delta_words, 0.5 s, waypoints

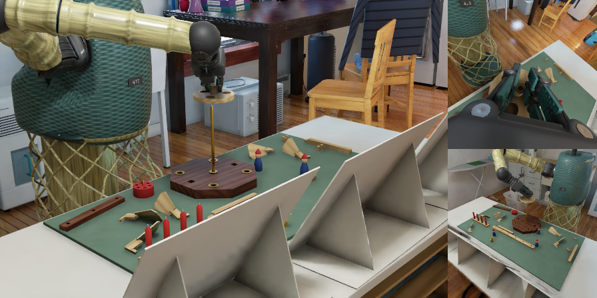R -34 409 1665, 9 62 78, 99 0 -12, 17. Base. Camera 702, -1 34 94, 100 2 0

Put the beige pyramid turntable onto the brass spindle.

R left 5 down 8 ccw 1 close 17 B500500500
